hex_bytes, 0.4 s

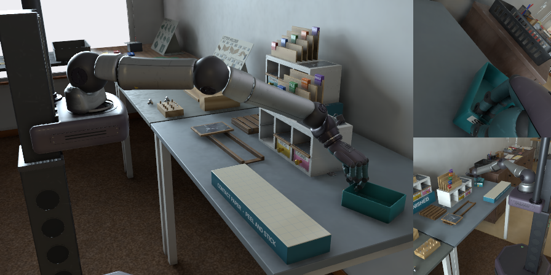R 417 589 1100, 10 99 -10, 70 -14 -70, 1, tips 15 38 125, 24 55 126, 6 54 127, -10 40 66, -21 39 60. Base. Camera 630, -1 36 93, 100 3 0

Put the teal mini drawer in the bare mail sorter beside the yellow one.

8018077B2800800800FFF8198A67B37ED7DA7D57F67C67CC8078007D98048007D6800800800
